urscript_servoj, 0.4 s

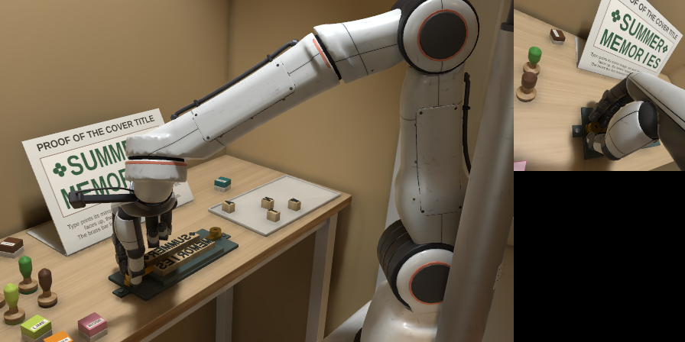R joints -43 1 123 -61 61 81, 485 237 36, -1 0 -100, 89 -45 -1, 18, tips 22 45 176, 34 86 178, 9 84 176, -14 57 94, -30 56 84. Torso joints 372. Base. Camera -210 731 571, 60 -71 -37, -75 -66 5
servoj([-0.7464, 0.0197, 2.1411, -1.0701, 1.0614, 1.4071])
rq_move(220)
set_thumb([0.022, 0.045, 0.176])
set_index([0.034, 0.086, 0.178])
set_middle([0.009, 0.084, 0.176])
set_ring([-0.014, 0.057, 0.094])
set_little([-0.030, 0.056, 0.084])
set_torso([0.372])
set_base([0.000, 0.000, 0.0000])

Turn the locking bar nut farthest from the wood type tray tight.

servoj([-0.7716, 0.0685, 2.0903, -1.0881, 1.1951, 1.5228])
rq_move(255)
set_thumb([0.023, 0.065, 0.170])
set_index([0.032, 0.075, 0.175])
set_middle([0.009, 0.078, 0.174])
set_ring([-0.014, 0.057, 0.090])
set_little([-0.029, 0.056, 0.080])
set_base([0.000, 0.000, 0.0001])
